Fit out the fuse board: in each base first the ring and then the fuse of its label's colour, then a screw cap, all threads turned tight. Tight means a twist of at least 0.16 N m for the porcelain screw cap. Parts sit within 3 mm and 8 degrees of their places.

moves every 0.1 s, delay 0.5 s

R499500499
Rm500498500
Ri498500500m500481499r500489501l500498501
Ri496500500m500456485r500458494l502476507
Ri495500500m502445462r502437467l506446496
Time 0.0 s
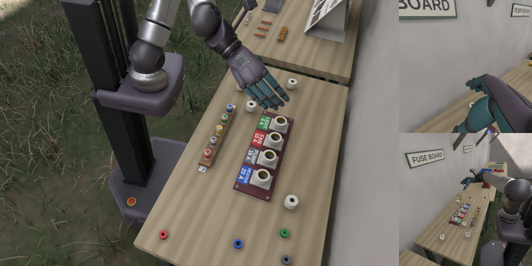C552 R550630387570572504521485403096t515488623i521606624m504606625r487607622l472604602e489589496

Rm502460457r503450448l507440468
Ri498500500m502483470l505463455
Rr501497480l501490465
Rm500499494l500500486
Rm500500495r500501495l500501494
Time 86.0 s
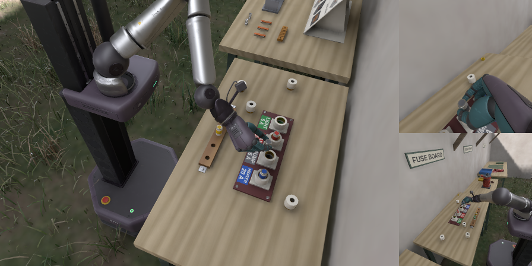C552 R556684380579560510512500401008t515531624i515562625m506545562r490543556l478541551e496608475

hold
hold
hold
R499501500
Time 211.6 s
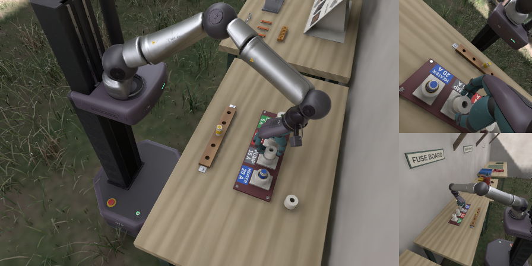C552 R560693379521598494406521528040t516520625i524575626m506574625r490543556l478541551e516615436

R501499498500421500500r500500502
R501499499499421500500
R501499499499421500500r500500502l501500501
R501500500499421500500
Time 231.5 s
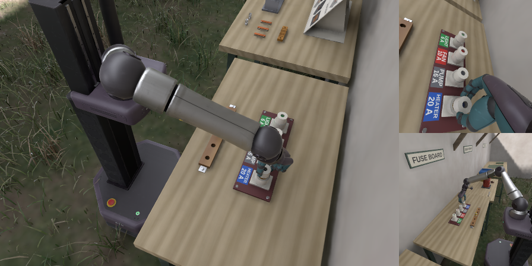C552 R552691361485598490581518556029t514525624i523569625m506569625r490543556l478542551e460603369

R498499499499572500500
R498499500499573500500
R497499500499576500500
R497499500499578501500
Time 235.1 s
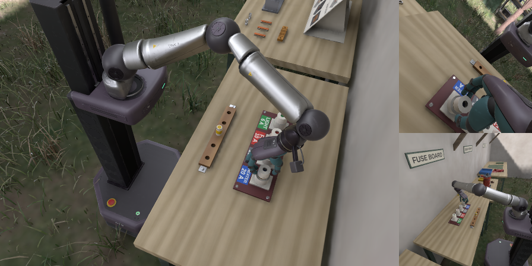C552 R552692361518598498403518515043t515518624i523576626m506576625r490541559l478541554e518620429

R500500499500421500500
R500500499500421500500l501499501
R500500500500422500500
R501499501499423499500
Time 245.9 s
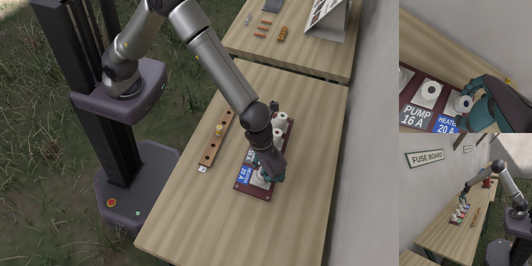C552 R552693361479597510587523457043t515518624i523576625m506576626r490540566l479539559e484583412

R497499501502421500500
R496499501501422500500
R496499500501422500500
R496499501501422500500
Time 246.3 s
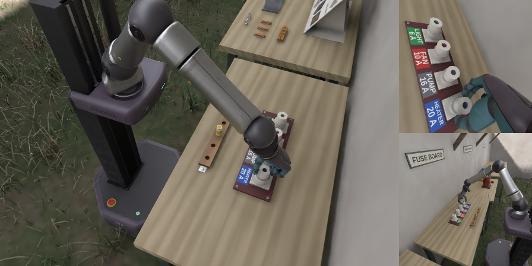C552 R552692361478597493594523527043t515518624i523576625m506576626r490540566l479539559e475588392

R496500500501422500500
R497500500500422500500
R497500500500422501500
R498499500500424501500
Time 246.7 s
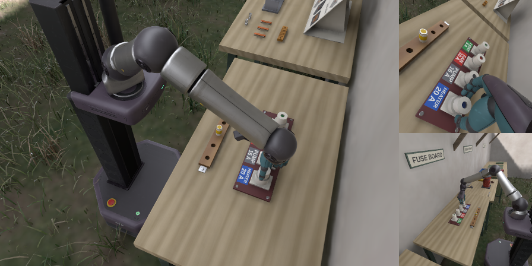C552 R552692361493598479532522592043t515518624i523576625m506576626r490540566l479539559e478598381

R498500500500437501500e506510497
R498500501500451501500e492522478
R498499499500468501500e484531467
R499499499500482500500
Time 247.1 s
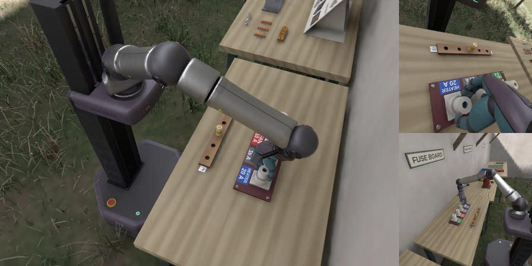C552 R552692360511598481453522586043t515518624i523576625m506576626r490540566l479539559e485607380

hold
hold
hold
R499499500
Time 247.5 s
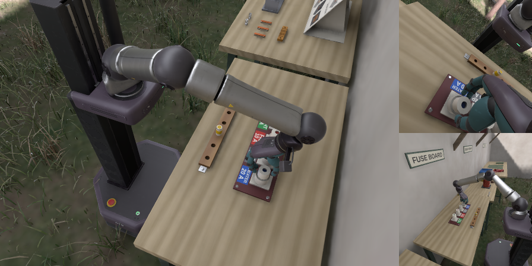C552 R552692361519598492410521538043t515518624i523576625m506576626r490540566l479539559e487610380

hold
hold
R499499500500503500500t500505500i500495500m500495500
R499499501500508500500m500494500
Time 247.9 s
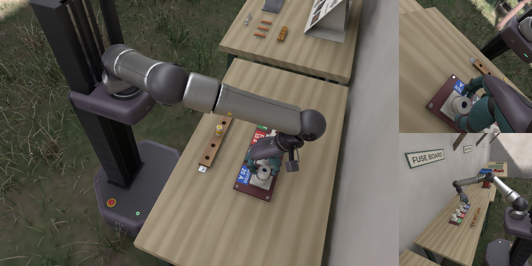C552 R552692361520598494406521528043t515518624i523576625m506576626r490540566l479539559e484616373

R499499501500520500500t500505500i500495500m500494500
R500500502500534500500t500504500i500495500m500494500
R500500502499551500500t499500500i500499500m500499500e493506492
R501500502500564500500t501508498i500496499m500496498r500500499l500500499
R501500502500573500500t503516496i499493498m500493497r500500497l500500497
R501499501500577500500t504521494i499491497m500490496l501500497
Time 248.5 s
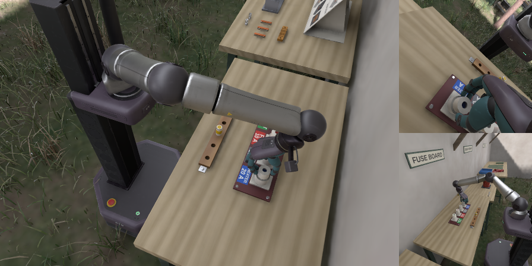C552 R552692361520598494407521530036t515521624i523572625m506572626r490540566l479539559e484616373

R501499501500579500500i499491498r500500497
R501499500500579499500t504520495i499490498m500489497r500500497l501501498
R501498500500580499500l501500498
R500499499500580499500r500500497l500500498
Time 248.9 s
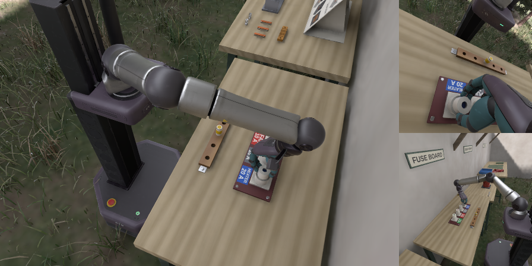C552 R552692361514598483436522574031t514523624i524569625m506569625r490540566l478539559e483617371

R500499499500580499500r500500497l500500498e473461516
R500499499500579499500
R499499499500579499500t505521494r500501498l500501498
R499499499500579499500
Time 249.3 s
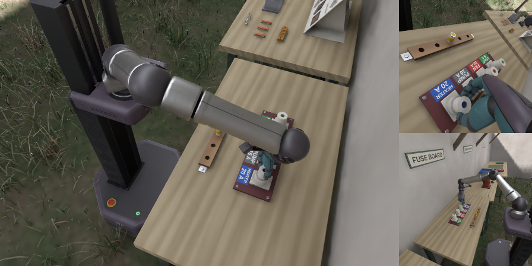C552 R552692361497598478512522597030t514524624i524569625m507569625r490540562l479540556e474613368

R498499499500579500500
R498499499500579500500r499501498l500501499
R497499499499578500500
R497499500499577500500
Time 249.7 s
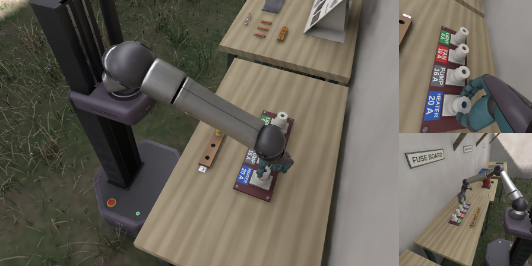C552 R552693360481598488581522555030t514524624i524569625m507569625r490540559l479540553e465601372

R497499500499577500500i498490497r500502499
R497499501499578500500
R497498501499579501500
R497498502499579501500
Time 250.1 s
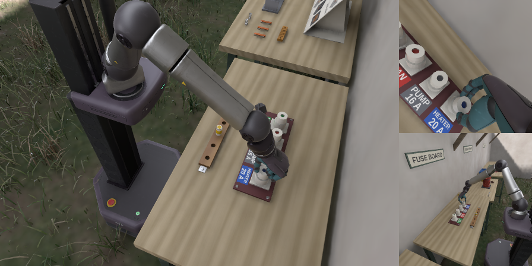C552 R552693360478597504596522486030t514524624i524569625m507569625r490541557l479541552e468587388

R498498502499579501500
R498498502499579501500e541530525
R498498502499579501500
R498498502500578501500
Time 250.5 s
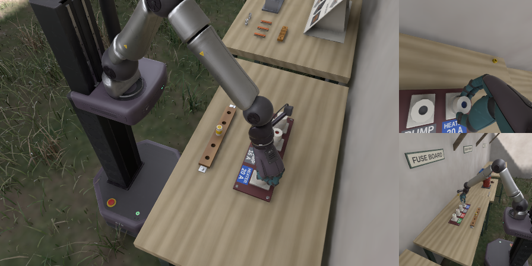C552 R552693360491597521546523414030t515524624i523569625m507568625r490543556l478542551e482583411

R499498503500573501500
R499498502500566501500
R499499503500561500500t506520495m499489496
R499499503501559500500
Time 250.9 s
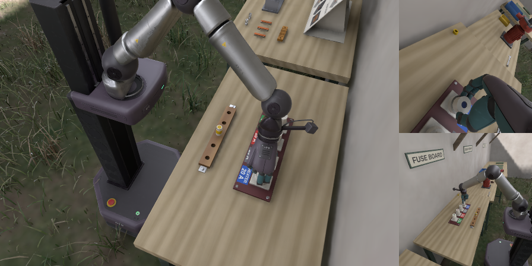C552 R552693360508597521466522409030t515524624i523569625m506569626r490543556l478542551e496589426

R499499504501557500500
R499499504501555500500m499487495
R499499504501551500500
R499499504501547499500
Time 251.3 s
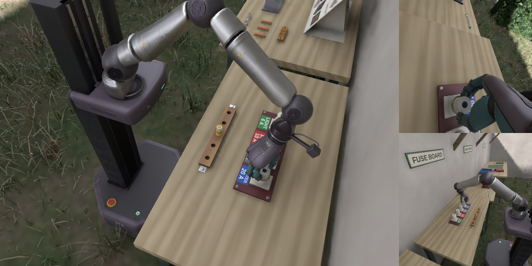C552 R552693360520598508412521458030t515525624i524568625m507570626r490543556l478542551e505599426

R500499505501542499500
R501499505501537499500i498494498e502509490
R501499505501526499500e504508495
R503499505501515499500
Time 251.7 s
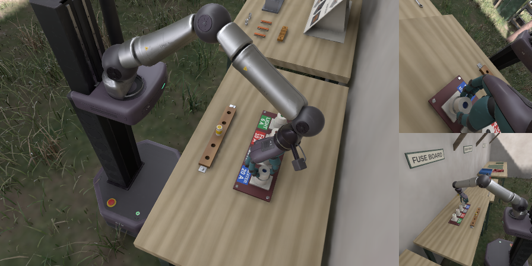C552 R552693360521598497403521509029t514525624i524568625m506570626r490543556l478542551e510607421

Rt499518494i499496499m500486495
hold
hold
hold
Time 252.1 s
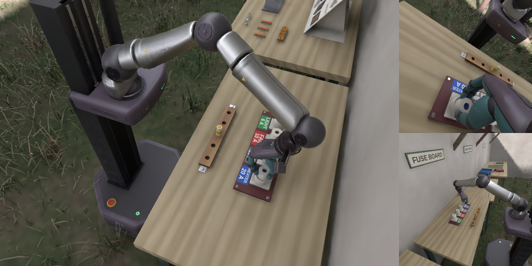C552 R551693359517598487420521556026t519526624i523565624m506570625r490543556l478542551e510610416

Rt499510498i499497500m499492498
R502498504t500501500i500499500m500499500
Rt500498500i500502500m500502500
Rt500497500i500504500m500504500
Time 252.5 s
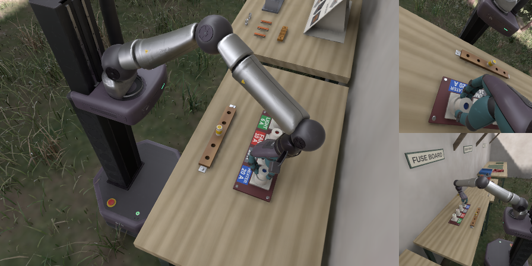C552 R551693360515598486425521563027t519526624i524565624m507570625r490543556l478542551e511611415

Rt498494500i499506500m500505500r500499502l500499501
Rt497494500i499506500m500503500r500498504l501498503
Rt496496500i499506501r500497505l501498505
Rt498499500i500502501r500499506l500500504
Rt499500500l500500502
Rr500500504l500500502
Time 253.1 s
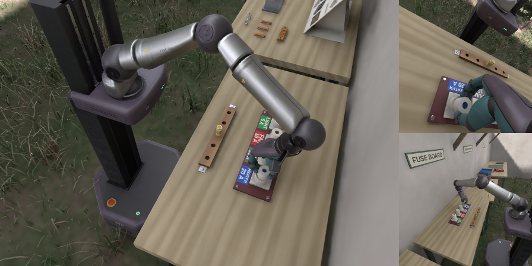C552 R552693360516598486425521563032t519524624i524568625m506572626r490543556l478542551e511611416

Rr500500502
R498500499r500500502l500500502
hold
hold
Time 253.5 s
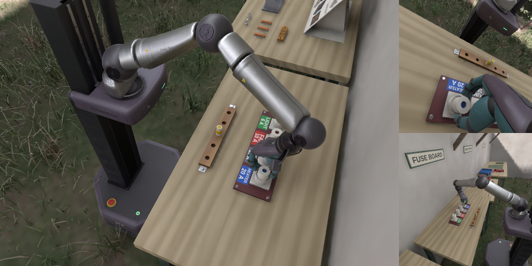C552 R552693361516598486425521563043t516518624i523576626m506575626r490540561l479540556e511611416

R499500500500497500500t499500500i500501500m500501500l501500501
R499500500500493500500
R499500500500483500500
R499500499500471500500l500499500
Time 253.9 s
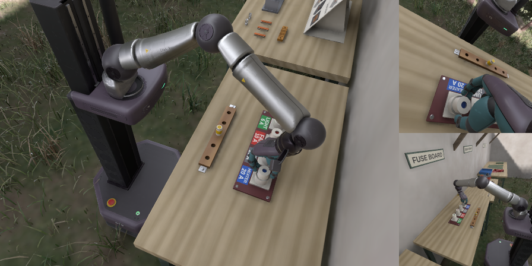C552 R552693361516598486425521563043t516518624i524575626m506575626r490540565l478540558e511611416

R499500498500457500500
R498500498500445500500
R499500498500438500500
R499500498500434500500
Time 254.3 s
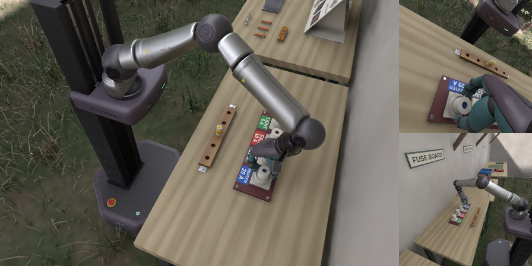C552 R552693361516598486424521561043t515518624i524576626m506576626r490540566l479540559e511611416

R499500498500433500500
R499500498500434500500
R500499499499444500500
R500499499499456500500
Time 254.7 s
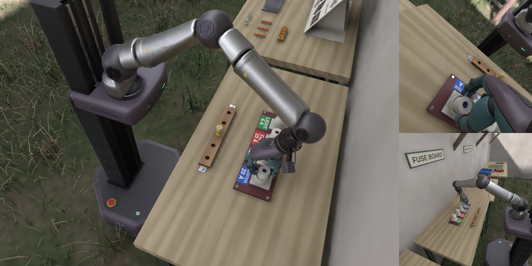C552 R552693360520598492409521536044t515518624i524576626m506576626r490540566l479539559e511609419

R500499500499472500500
R499500500
hold
hold
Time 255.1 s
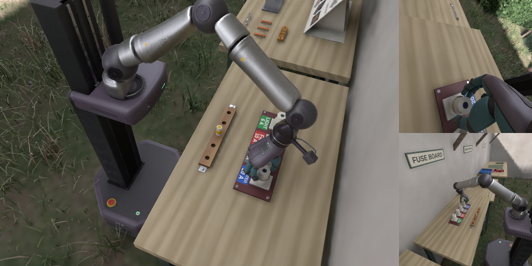C552 R552693360520598509411522461044t515518624i524576626m506576626r490540566l479539559e508602427

hold
hold
R499499500500503500500t500510500i500494500m500494500
R499499500500506500500
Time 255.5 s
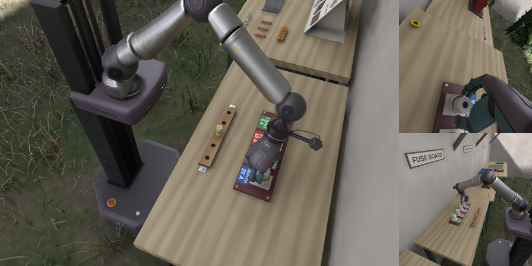C552 R552693360515598515432522430044t515518624i524576626m506576626r490540566l479539559e504597429

R499499500500514500500t500505500i500494500m500494500
R498499500500523500500t500498500i500494500
R498500500501534500500t501510498i499494499m500494498r500500499
R498500501501543500500t503522494i499491497m499490496r500500497l501501498
R499500502501544500500t504530490i498488496m499487495
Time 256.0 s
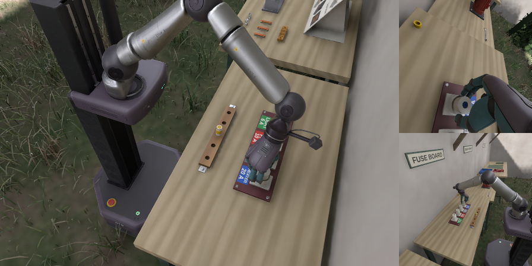C552 R552693360515598515433522429036t515522624i524573626m506573626r490540566l479539559e504597429

R498499502500543500500r500500497l501501497
R498499502501545500500t510528491i498488497m500486495r500500497
R497499503501548500500m499485495r500500497l500500498
R498499502501550500500t515526492i497488497r500500497l500500498
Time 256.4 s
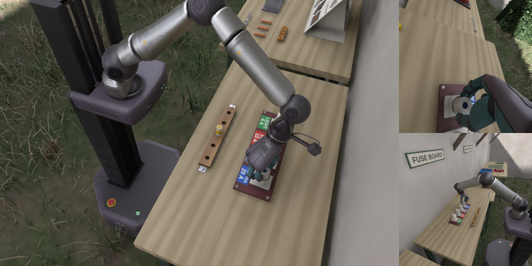C552 R552693360519598511417522449031t513524624i524568626m507570625r490540565l479539559e506600429

R499500501501548499500t517524493i497489497m499487496r500500497l500500498
R499500501501545499500t520521495m500490497l500501498
R499499498500542499500t520517496i497490497m500493498r500501497l500501498
R499499497500537499500t517514497i497491498m500496499l500501498
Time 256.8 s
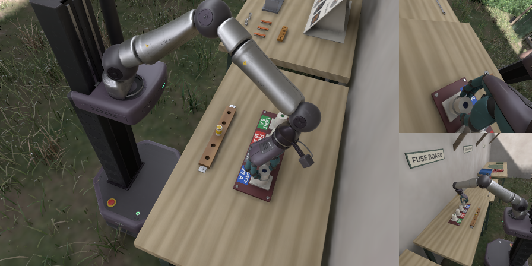C552 R552693360521598501403521492027t506526623i525567625m507570625r490540562l479540556e510606425

R498500497500532499500t515511498i497492498m500498499e506513496
R497500496500523499500t514509498i498493498r499501499l500501499e509516503
Rt513508499m499500500e509515505
R496499495t515509499i498492498r500502499
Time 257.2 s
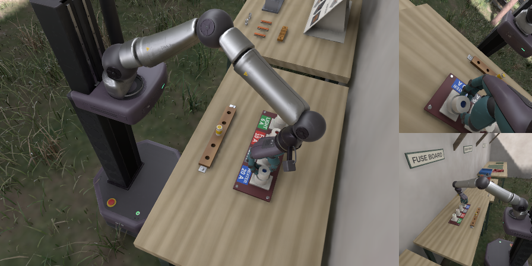C552 R552693362520598492409521535024t506528623i525569625m506566624r490540559l479540553e511610420

Rt516511498i498490498m500498499
Rt516512498m501497499
hold
Rt513510498i498491498
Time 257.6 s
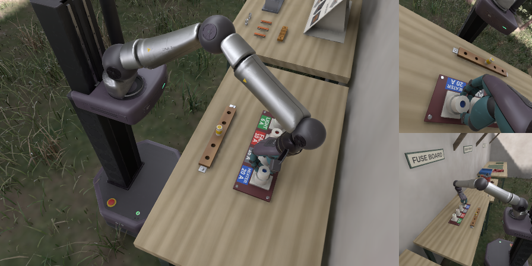C552 R553693362516598486427521566024t506529623i524569625m506565624r490542556l478542551e513613418

Rt506504500i499496500m500499500
R496498494t500499500i500501500m500501500
Rt500497500i500503500m500503500
Rt502495500i500505500m500505500
Rt506491501i500507500m500508500r500498504l501498502
Rt509491501i500503500m500508501l500499503
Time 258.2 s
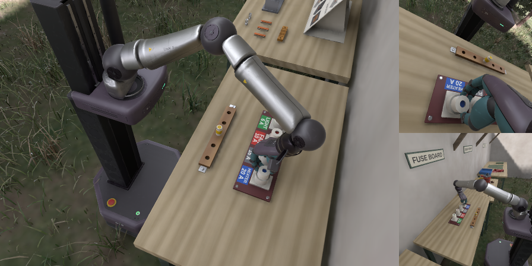C552 R553693362515598486429521568023t506529623i524569625m506565624r490543556l478542551e514615419

Rt507495501m501507501r500498507l500498506
Rm501501500l500499504
Rt502501500
Rm500498500r500500502l500500502
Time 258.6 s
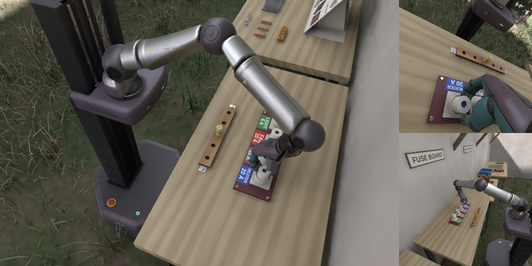C552 R552693361515598486430521568031t505525623i524573626m506569624r490543556l478542551e514615418

R499499501r500500502
hold
R499499502r500500502l501500501
R499500501
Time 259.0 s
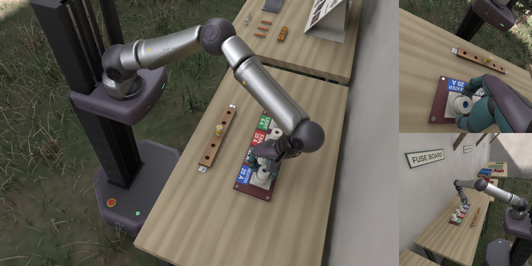C552 R552693360515598485430521568044t514518624i524576626m506578625r490540563l478540556e514615418

hold
Rl500500501
hold
hold
R499489500
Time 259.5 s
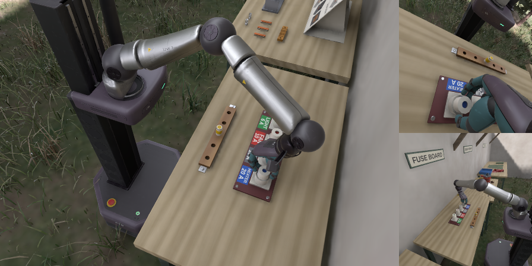C552 R552693361516598485430521568043t515518624i524576626m506576625r490540565l478539559e514615418

R499478500e499495502
R498461500500498500500
R495449502500495500500
R490442504500486500500
R484440506500476500500
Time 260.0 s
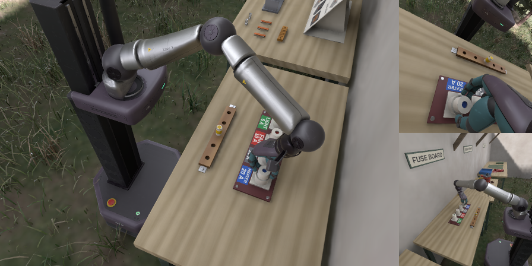C552 R552693361516598485430521568042t515518624i524576626m506576625r490540566l479539560e514615419

R476446509500465500500
R471454511500456500500
R469466512500453500500
R470477511500454501500
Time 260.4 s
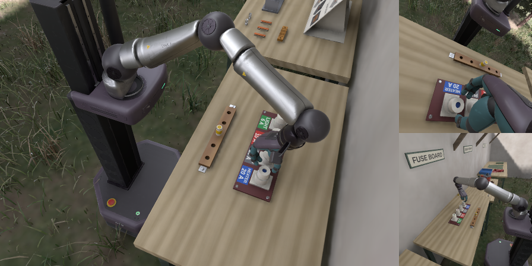C552 R552682361516598486428521566042t515518624i524576626m506576625r490540566l479539560e512612420

R474486509500461501500
R480492507500469501500
R486496505500479501500
R491498503500487500500
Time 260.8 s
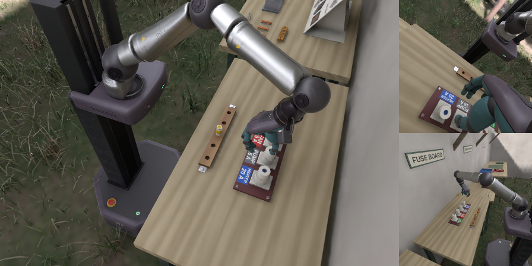C552 R545665364521598492409522536042t515518624i524576626m506576625r490540566l479539560e507601426

R494499502500493500500
hold
hold
hold
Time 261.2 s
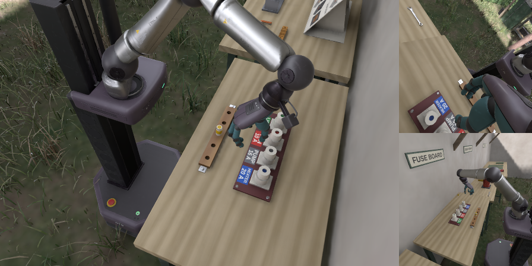C552 R538661367522598502402522496042t515518624i524576626m506576625r490540566l479539560e498590436

R499500499
hold
hold
hold
